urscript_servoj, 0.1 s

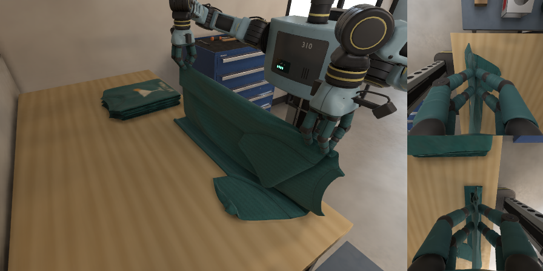R joints 117 78 -95 120 -74 106 44, 376 -315 259, 0 0 -100, -100 0 0, 1, tips 18 -6 132, 19 11 131, -19 9 132, -19 -7 132. L joints 117 74 -94 121 -73 104 49, 378 289 259, 0 0 -100, 100 0 0, 0, tips 19 7 131, 19 -9 131, -19 -7 132, -19 9 132. Torso joints 706. Base. Camera 795 478 546, -44 -69 -58, -84 54 0
servoj([2.0423, 1.3635, -1.6539, 2.1010, -1.2883, 1.8422, 0.7735]) # right
rq_move(254) # right
set_thumb([0.018, -0.006, 0.132]) # right
set_index([0.019, 0.011, 0.131]) # right
set_middle([-0.019, 0.009, 0.132]) # right
set_ring([-0.019, -0.007, 0.132]) # right
servoj([2.0334, 1.2939, -1.6480, 2.1150, -1.2696, 1.8180, 0.8525]) # left
rq_move(255) # left
set_thumb([0.019, 0.007, 0.131]) # left
set_index([0.019, -0.009, 0.131]) # left
set_middle([-0.019, -0.007, 0.132]) # left
set_ring([-0.019, 0.009, 0.132]) # left
set_torso([0.706])
set_base([0.000, 0.000, 0.0000])

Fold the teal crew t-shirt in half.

servoj([2.0385, 1.3651, -1.6565, 2.1042, -1.2927, 1.8372, 0.7738]) # right
rq_move(255) # right
set_thumb([0.018, 0.021, 0.114]) # right
set_index([0.019, -0.027, 0.104]) # right
set_middle([-0.019, -0.029, 0.104]) # right
set_ring([-0.019, 0.033, 0.102]) # right
servoj([2.0296, 1.2965, -1.6507, 2.1177, -1.2744, 1.8137, 0.8511]) # left
set_thumb([0.019, -0.020, 0.115]) # left
set_index([0.019, 0.028, 0.104]) # left
set_middle([-0.019, 0.030, 0.103]) # left
set_ring([-0.019, -0.029, 0.103]) # left
set_base([0.000, 0.000, -0.0003])
